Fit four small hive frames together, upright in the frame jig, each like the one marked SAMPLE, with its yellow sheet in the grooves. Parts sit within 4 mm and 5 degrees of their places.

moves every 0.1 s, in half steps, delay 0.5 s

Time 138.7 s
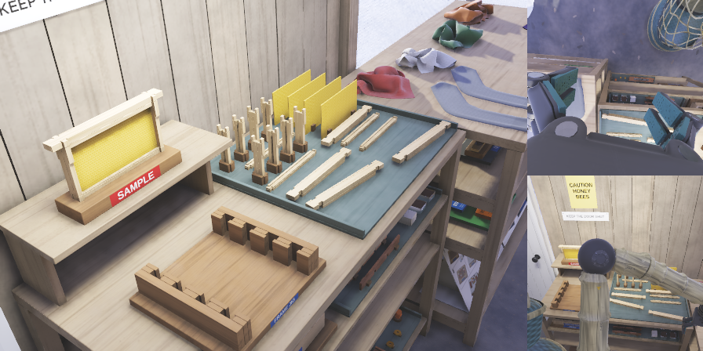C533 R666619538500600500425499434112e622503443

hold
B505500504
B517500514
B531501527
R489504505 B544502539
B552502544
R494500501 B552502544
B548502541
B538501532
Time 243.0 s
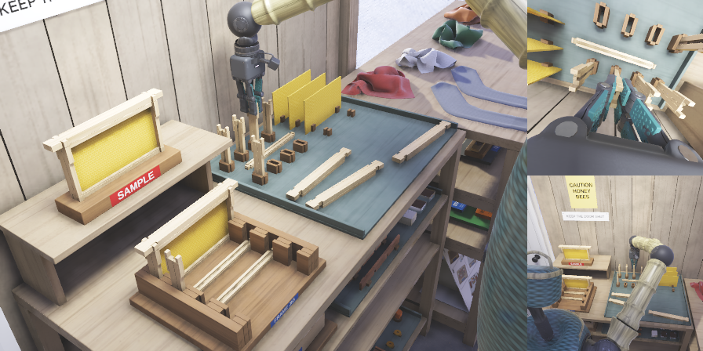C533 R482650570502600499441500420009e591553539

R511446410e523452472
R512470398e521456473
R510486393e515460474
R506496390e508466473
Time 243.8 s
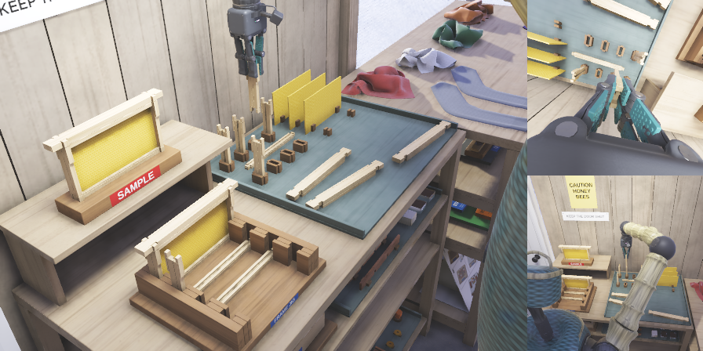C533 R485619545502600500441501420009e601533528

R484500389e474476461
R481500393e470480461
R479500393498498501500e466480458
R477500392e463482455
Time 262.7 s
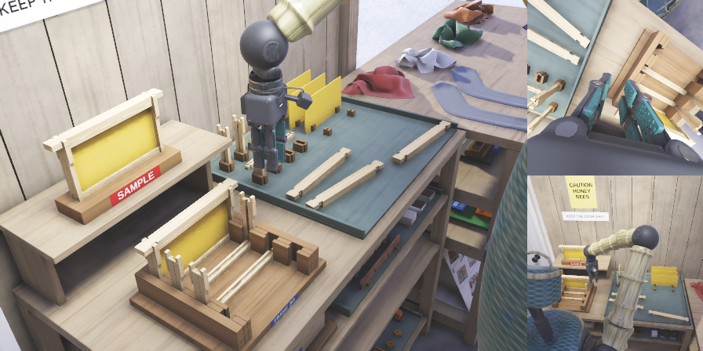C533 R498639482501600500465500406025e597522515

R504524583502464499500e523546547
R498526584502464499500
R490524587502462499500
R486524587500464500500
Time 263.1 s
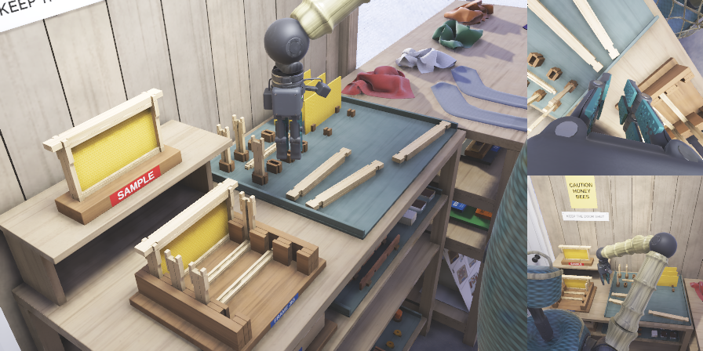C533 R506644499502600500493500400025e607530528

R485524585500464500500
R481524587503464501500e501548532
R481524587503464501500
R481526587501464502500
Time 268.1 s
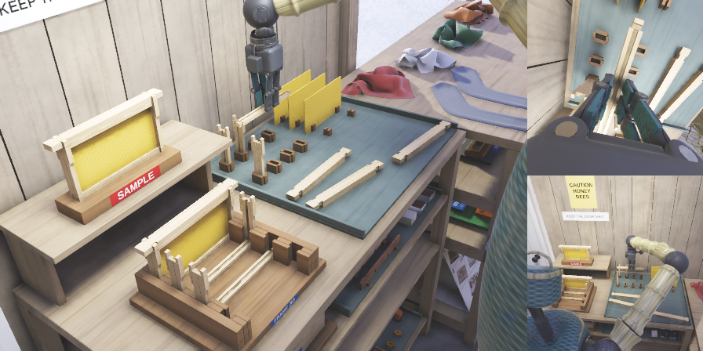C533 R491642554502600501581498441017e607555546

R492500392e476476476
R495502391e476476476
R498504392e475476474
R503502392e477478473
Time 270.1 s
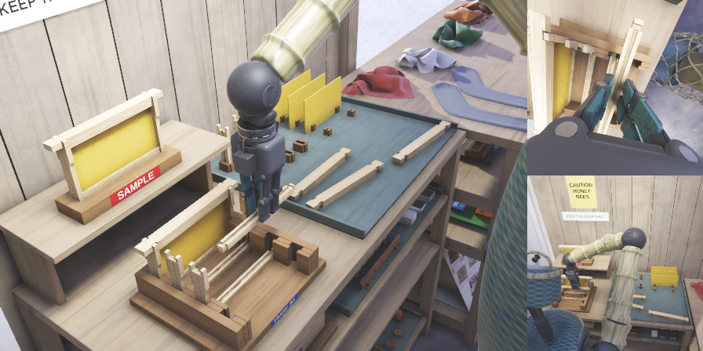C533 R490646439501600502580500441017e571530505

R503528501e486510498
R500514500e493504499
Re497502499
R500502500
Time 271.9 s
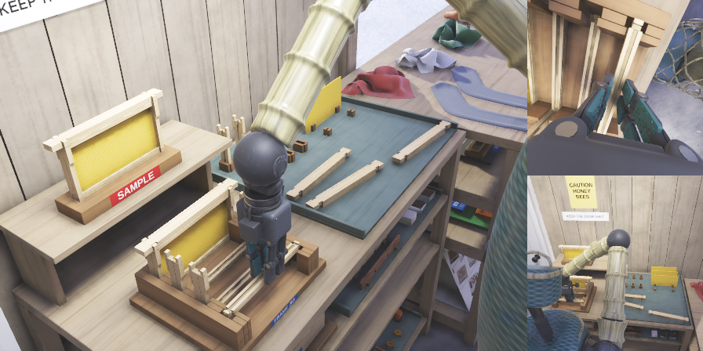C533 R491669429501600502581500441017e556537497

R501516497
hold
R500502500
hold
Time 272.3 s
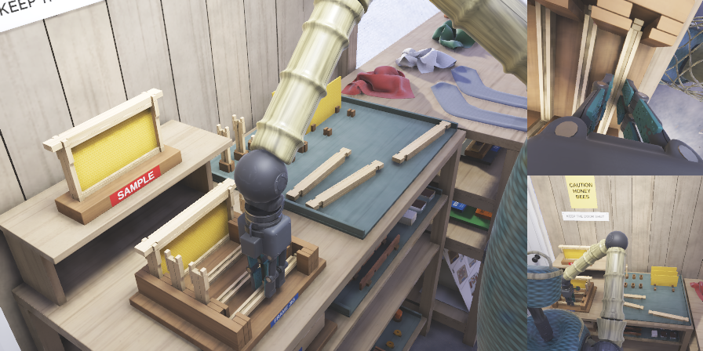C533 R491677429501600502581500441017e552540496

hold
R500500500500500500518
hold
hold
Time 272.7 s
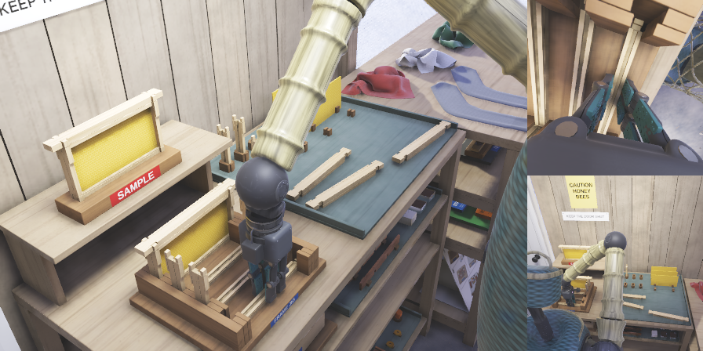C533 R491679429501600502581500441017e551541495

R500500500
R500494500
R500482500
R501460502500502500500
R503434507500504500500e537472519
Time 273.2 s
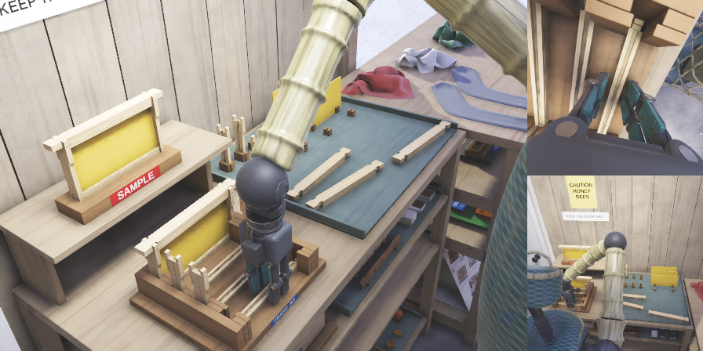C533 R491679429501600502581500441036e551541495

R510418522500510500500e554466529
R515414544500518500500e570460535
R524428564499526498500
R530448583499536498500
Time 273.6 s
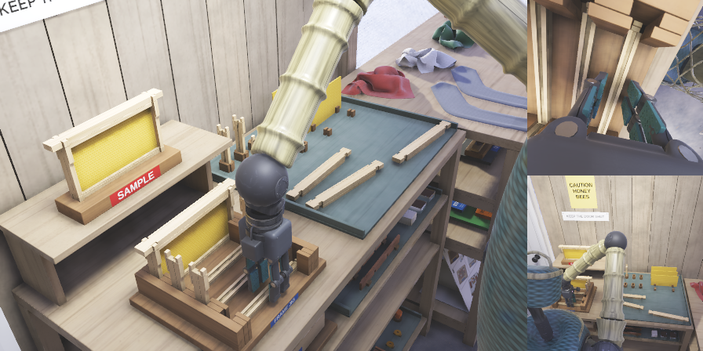C533 R491675430501600502580500440036e554539496

R527466595499542498500e578474542
R518474601500546500500e571484541
R508478603500546500500
R500478605501546497500
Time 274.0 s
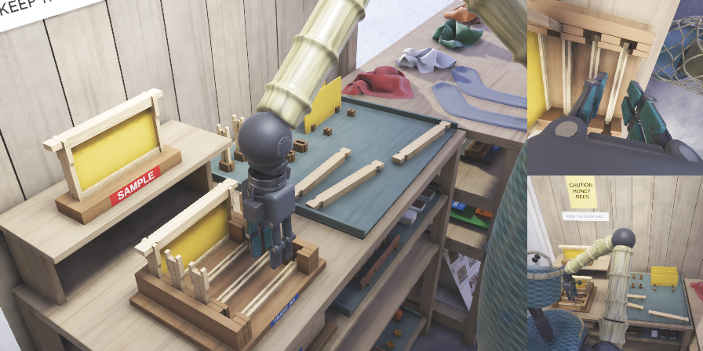C533 R494658438501600501572500431036e568531503

R494478605501548497500
R487478604502548499500e538496522
R483478606502548499500
R481480605502546499500
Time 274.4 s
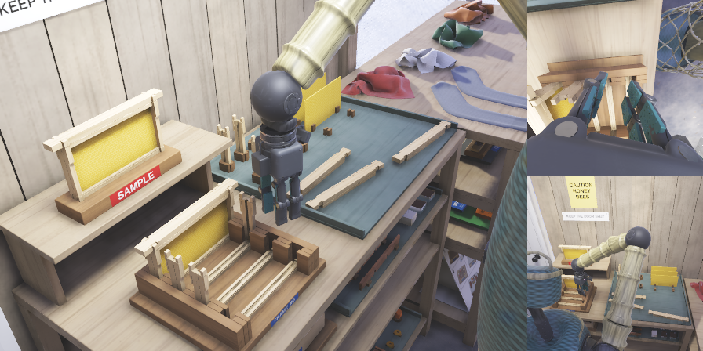C533 R499651460501600500545500411036e584526512

R478480604502546499500
R475478601502546499500e511504510
R474480603502548499500e507508510
R474484605502548499500e501508506
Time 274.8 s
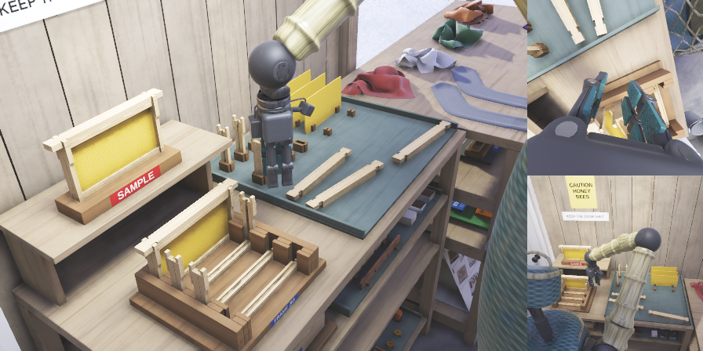C533 R497646482502600500511500401036e593525517

R476490600502546499500e493508505
R476494598502544499500e487512506
R479508581502536499500e484514507
R486526557503524501500
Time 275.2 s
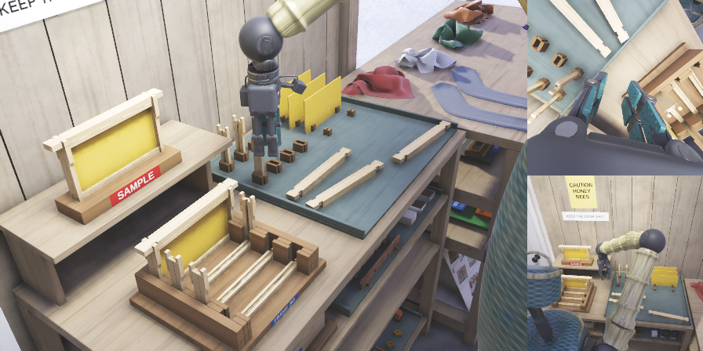C533 R492641505502600500476500403036e595527519

R492532527503514501500
R497528508
R499518498
R501510497
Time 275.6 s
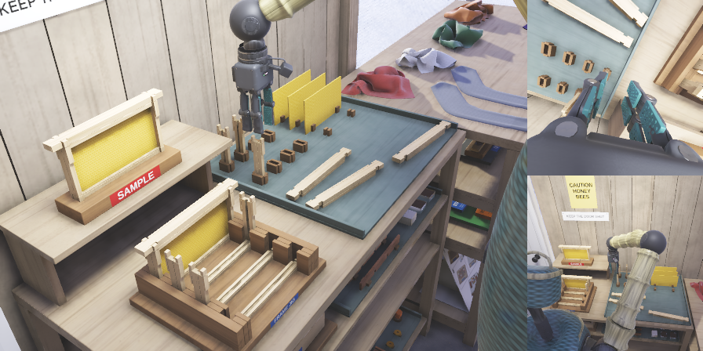C533 R487641526503600499446501416036e593530521

hold
R499502498
hold
hold
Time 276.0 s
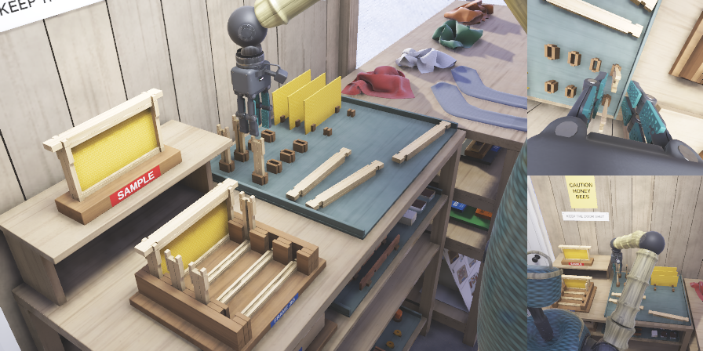C533 R486647529503600500441501419036e590532522

hold
R500508500
R500522500
R499538498
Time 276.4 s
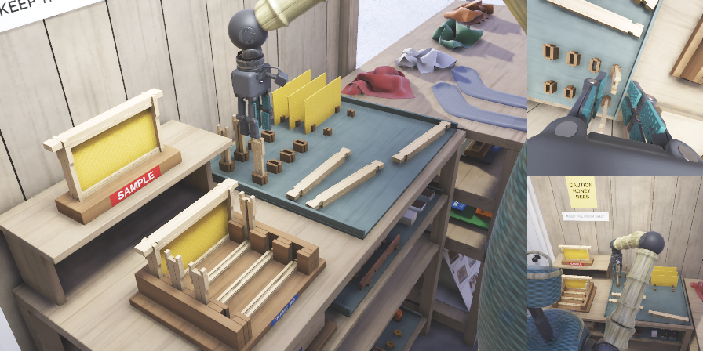C533 R486647529502600500441502419036e590532522

R499546498e488522512
R500538500e490520511
R500528500
R499514498
hold
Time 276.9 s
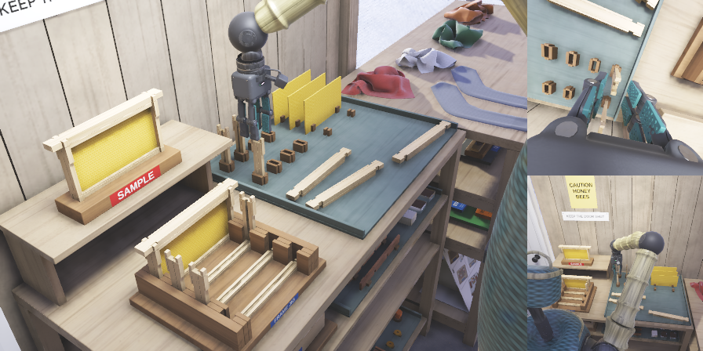C533 R486650529502600500441502419036e588533522

R500498500
R500498500498500501464
hold
R500500500500500500500
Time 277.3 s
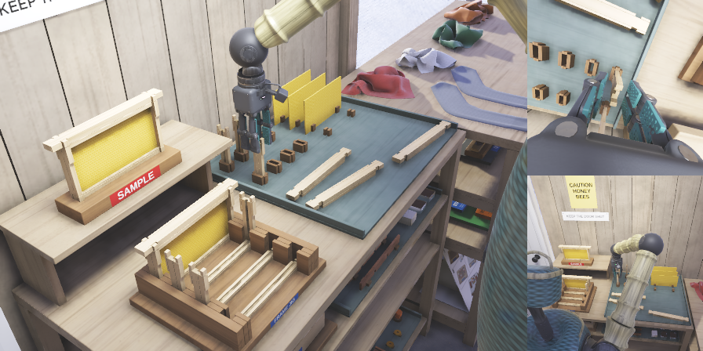C533 R486658529503600500441502419036e586537524

hold
hold
hold
hold
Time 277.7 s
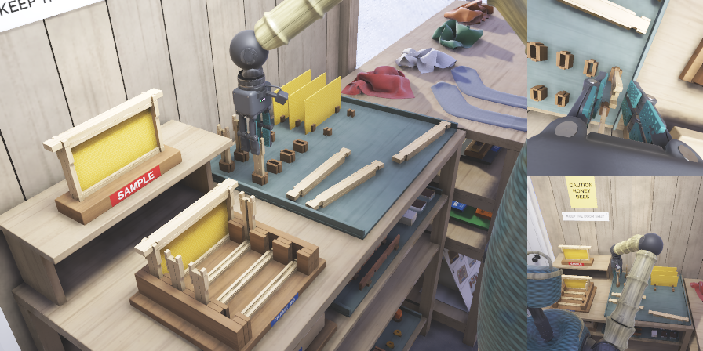C533 R486658529502600499441501419026e586537524

hold
R500486500
R502470499
R501444497
R503426492
R512412473e536460482
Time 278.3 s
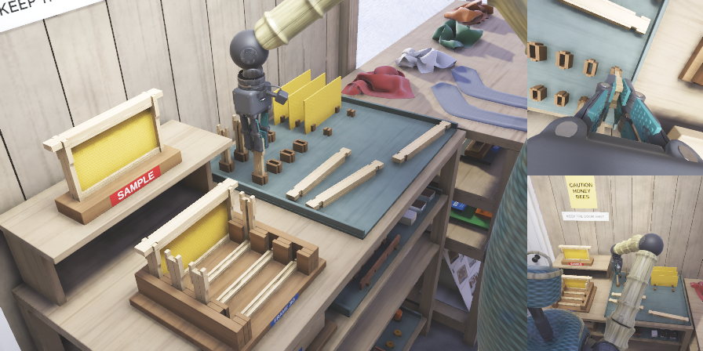C533 R486658529502600500441501419009e586537524

R525414452e544452476
R538432428e545448469
R546454412e541450464
R549478402e534454463
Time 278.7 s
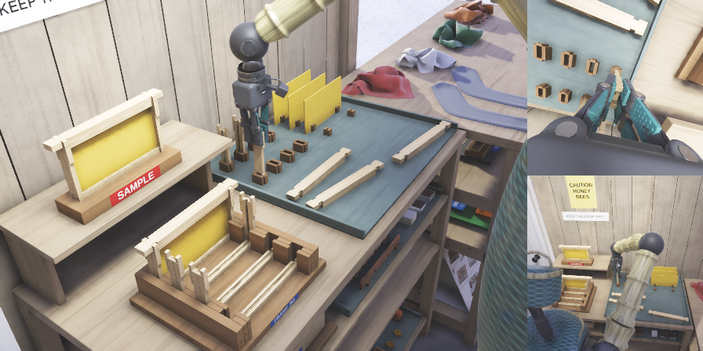C533 R486650529502600500441501419009e590532522

R543490398e523460464
R530496390e508466459
R517496385e493470455
R502498385500500500500e480472450
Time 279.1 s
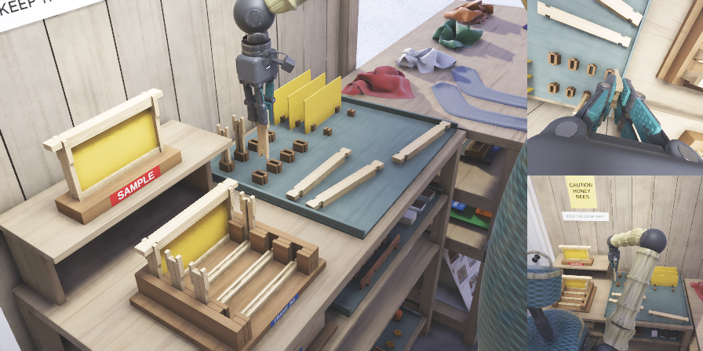C533 R492634517502600500441501419009e600521515

R491498386e468476448
R481498388e461482445
R473496389e456488445
R467496390e451492443
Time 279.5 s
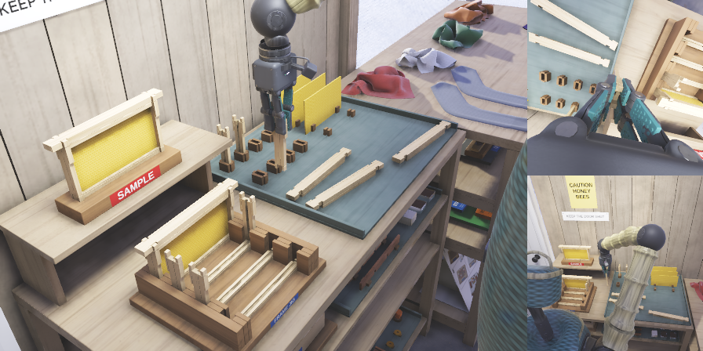C533 R500631495502600500441501419009e602512506

R461496392e448494442
R459498393e446496443
R458498394e447500440
R458498394e449502439
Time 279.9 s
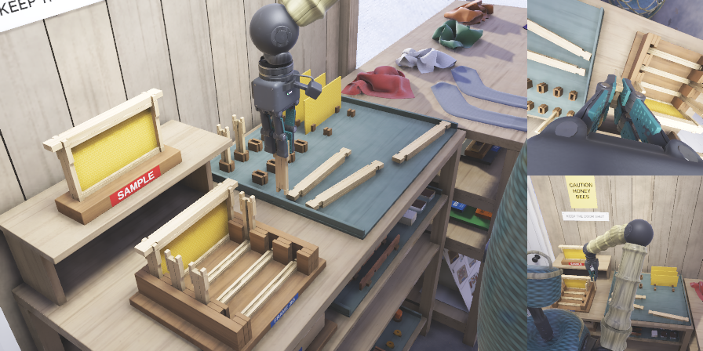C533 R498631471502600501441502419009e594508493

R458498394e448504438
R458500396e450506437
R458504396e450510437
R459510398e449514435
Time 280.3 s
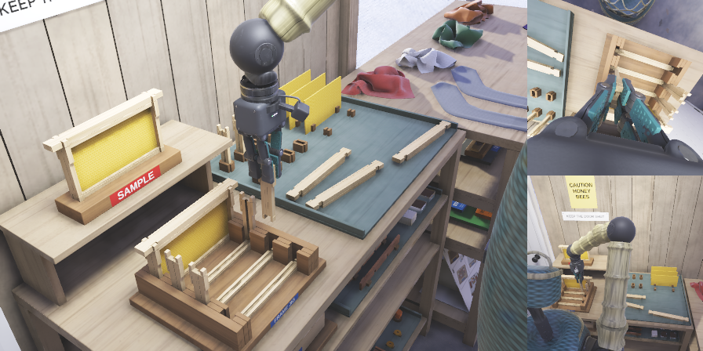C533 R490630448502600501441502419009e583507479

R462518405e452518440
R473532433
R485542461
R493538484
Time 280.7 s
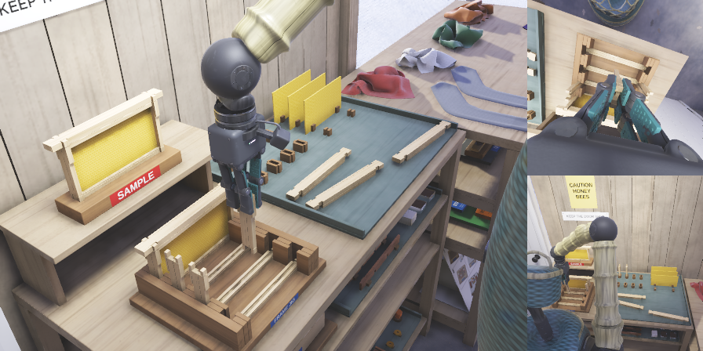C533 R481630425502600501441502419009e571508465

R498528496
R500516500
R501508502
hold
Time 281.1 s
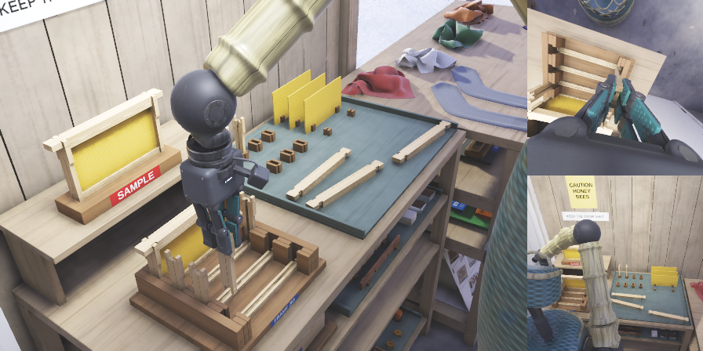C533 R474635408502600501441502419009e562512454

R500500500
hold
hold
R502502499
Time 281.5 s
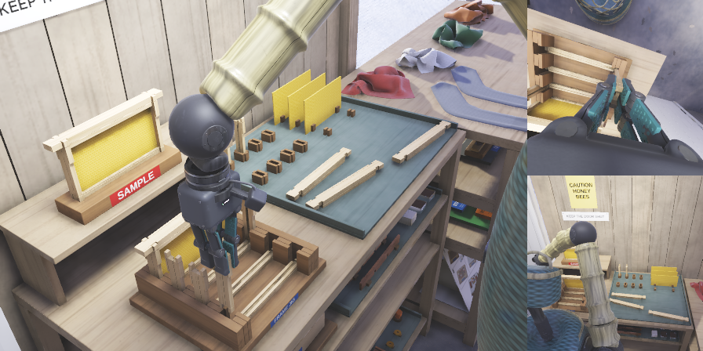C533 R473640406501600501441501419009e560514453

R501506497
R501510497
R499514498
R500518500
R500524500
R500536500
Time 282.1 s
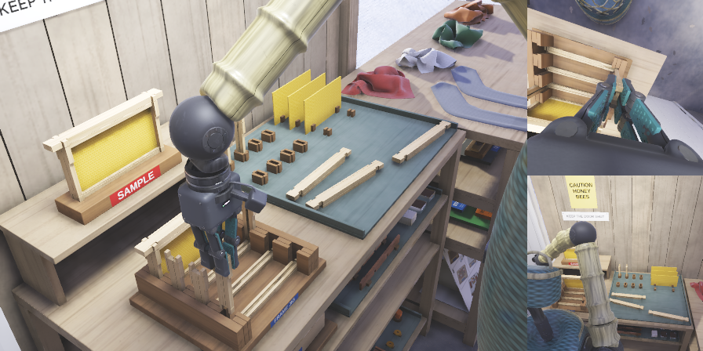C533 R473641406501600501441501419009e560514452

R500544500e478518499
R500540500
R500530500
R502520499e490510507
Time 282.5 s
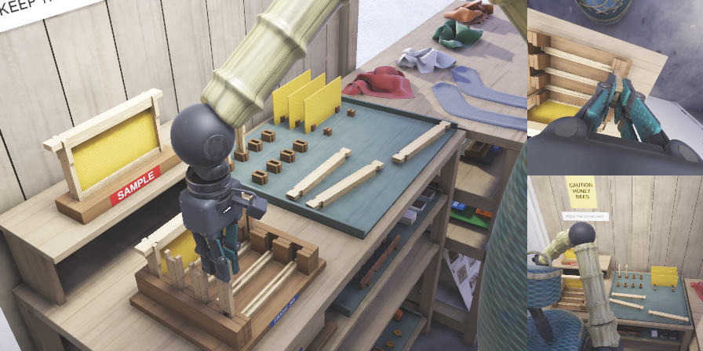C533 R473644406501600501441501419009e558515452

R502514499e491512515
R500510500
R500504500
hold
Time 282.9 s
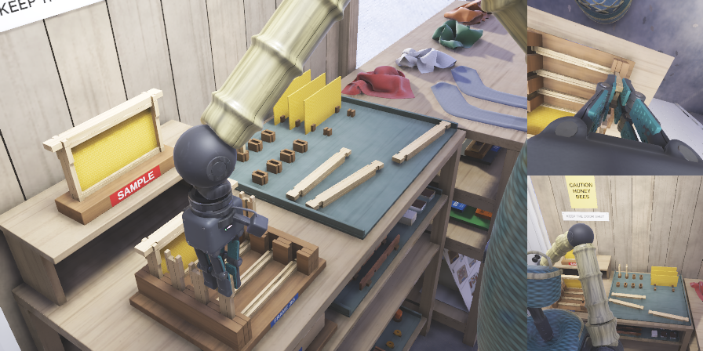C533 R473653406501600501441502419009e554519451

hold
R500502500500500500526
hold
hold
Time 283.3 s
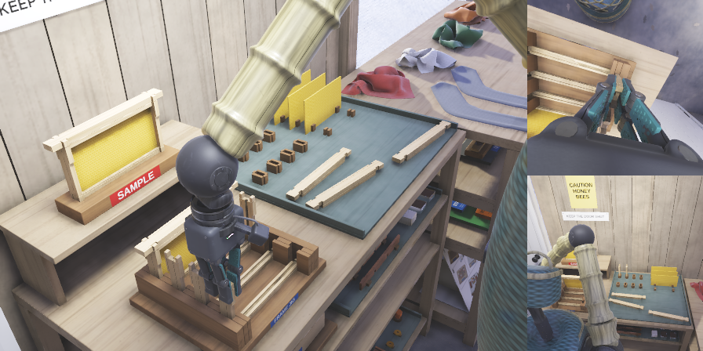C533 R473655406501600501441501419009e552520453

hold
R502492499
R502482499
R501460506
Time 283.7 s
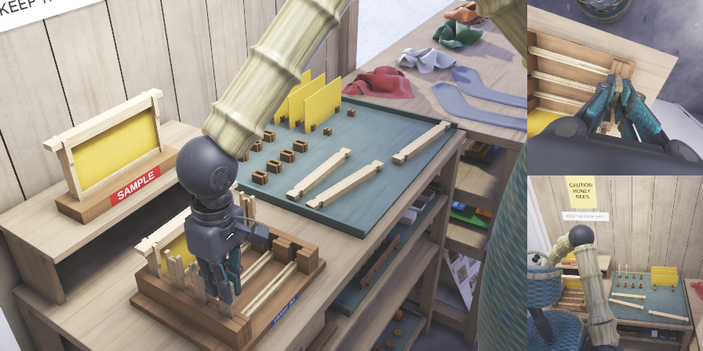C533 R473656406501600501441501419026e552520453

R501438517
R504428540e543472542
R510432568
R511448589
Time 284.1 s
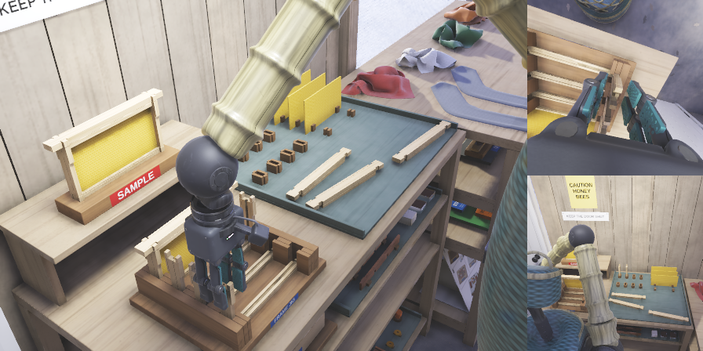C533 R473655406501600501441501419036e553520453

R511464600
R512476602e540496572
R511484604
R512490606
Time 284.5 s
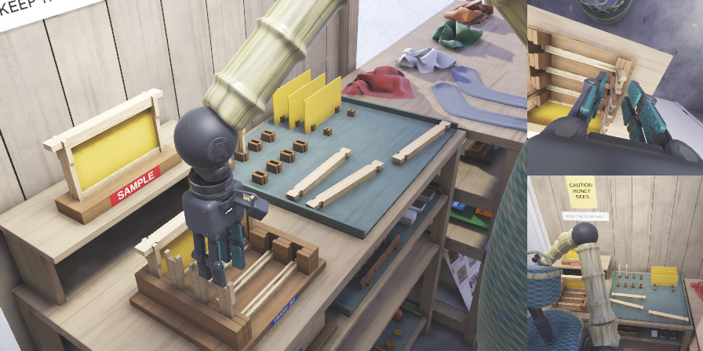C533 R474642412501600501441501419036e562514461

R513494608
R513498604500498500500e533510564
R512500606e534514566
R513500608e532514558
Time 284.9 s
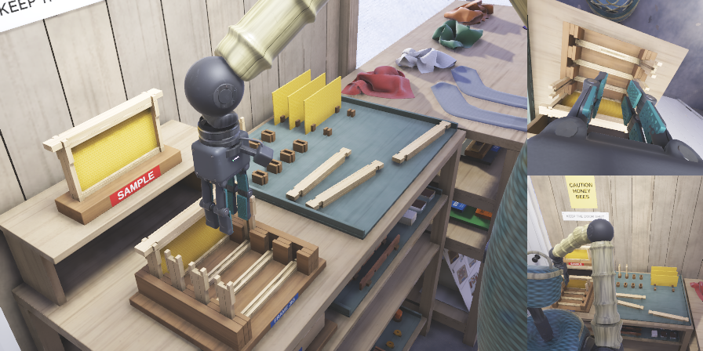C533 R477634434501600500441501419036e571512476

R512498606e533512555
R509496605e531514554
R507498606e526518550
R505500609502500499500e525522548
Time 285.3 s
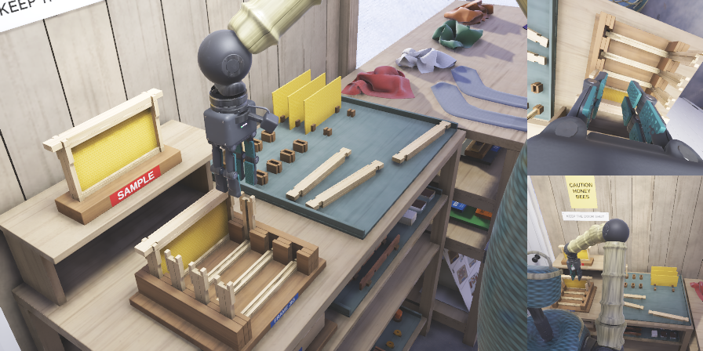C533 R479633457501600499442500419036e579514490

R503500606e523522547
R499496607e519524544
R497496606e514526542
R493500608e509530540
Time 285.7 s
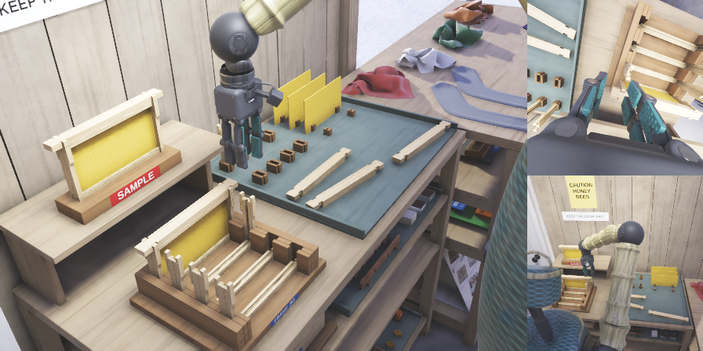C533 R482633480501600499442500419036e586518503

R488500606e504532538
R485498605
R481498605
R479500606502498499500
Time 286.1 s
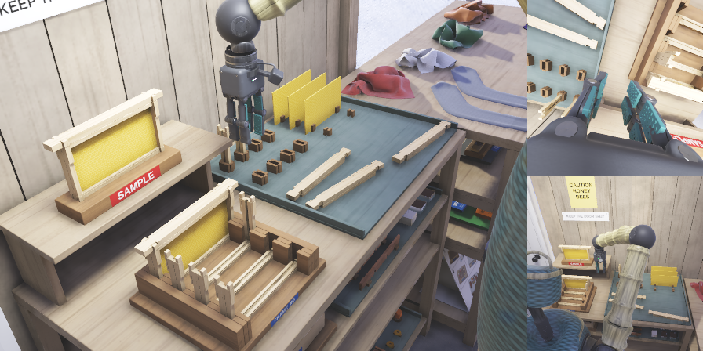C533 R482632504501600499442500419036e590524513

R476506605e481546530
R476518600e476550530
R477532596e471554528
R480544574
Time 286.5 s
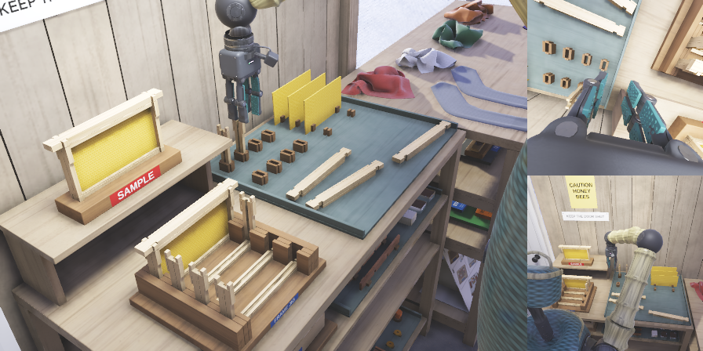C533 R480632527502600499442500419036e590531521

R489552540
R496548515
R498536501
R498520496
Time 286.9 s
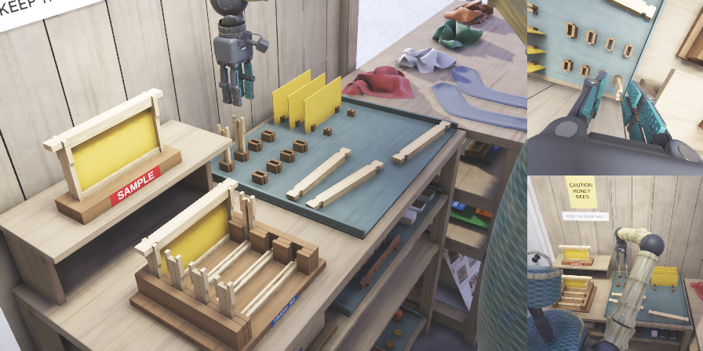C533 R475635550502600499443500418036e585542527

R499510498500500500500
hold
hold
hold
